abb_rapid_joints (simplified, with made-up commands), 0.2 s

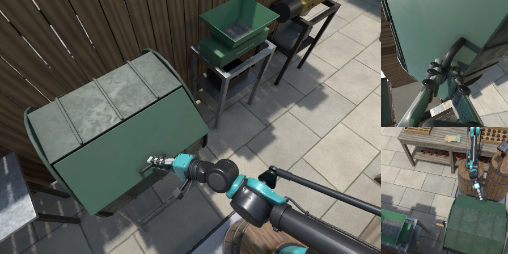R joints -101 -3 124 37 34 64, 5 550 1048, -49 75 -44, -1 -51 -86, 11. Camera -14 295 1693, 28 39 -88, 79 -61 -2
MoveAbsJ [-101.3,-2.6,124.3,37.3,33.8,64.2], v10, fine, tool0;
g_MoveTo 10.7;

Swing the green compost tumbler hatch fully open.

MoveAbsJ [-101.4,-8.0,116.4,38.2,33.5,62.9], v300, fine, tool0;
g_MoveTo 0.0;
